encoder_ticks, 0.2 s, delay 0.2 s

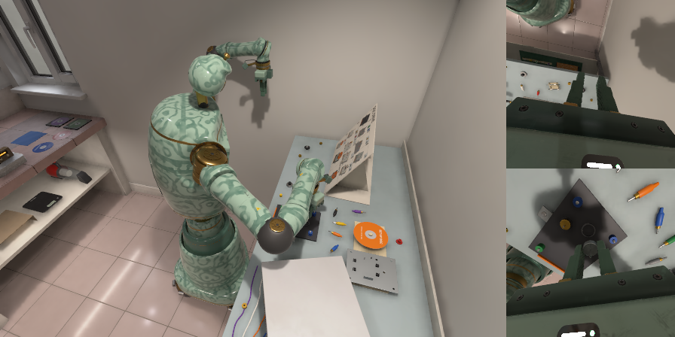R joints 84 68 -79 126 -133 110 -8, 406 -293 80, 0 0 -100, 49 -87 0, 23. L joints 157 63 -119 117 163 -124 63, 392 312 310, 1 0 -100, 50 86 1, 21. Torso joints 269. Base. Camera 118 -928 857, 12 77 -63, 98 -20 -5
3001,2817,1154,3476,533,3303,1962,23,3831,2768,693,3374,3907,639,2759,21,269,0,0,2048

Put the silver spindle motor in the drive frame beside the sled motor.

3001,2817,1155,3477,533,3303,1963,15,3831,2769,692,3374,3907,638,2759,21,269,3,1,2061
